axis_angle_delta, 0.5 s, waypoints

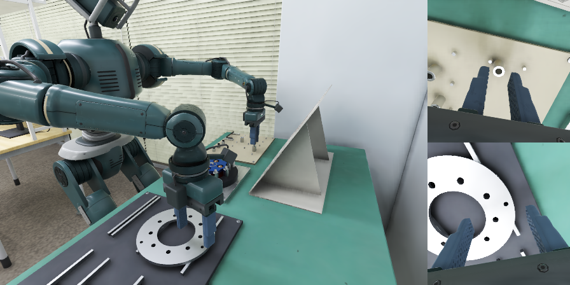R 576 -284 54, 0 0 -100, 97 -26 0, 65. L 519 254 48, 0 0 -100, 0 -100 0, 25. Base. Camera 780 -574 363, -44 82 -35, 89 46 -3

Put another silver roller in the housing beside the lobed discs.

right position: 0.0 0.0 0.0
left position: 0.0 0.0 -1.7
base: 0.0 0.0 0.0
